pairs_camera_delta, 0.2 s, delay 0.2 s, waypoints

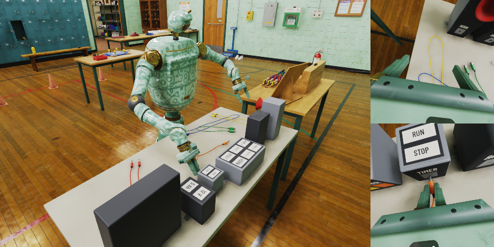R 55 234 1044, 43 90 7, -66 36 -66, 12. L 436 -179 1579, 42 91 6, -66 35 -67, 110. Base. Camera 754, -1 -88 -47

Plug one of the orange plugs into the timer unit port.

R: position x=+24 y=+9 z=-18 rotation rx=-0.7 ry=+0.4 rz=-0.7 grip=-12 | L: position x=+1 y=+1 z=+0 rotation rx=+0.0 ry=+0.0 rz=+0.1 | base forward=+0 left=+0 turn_left=-0.1
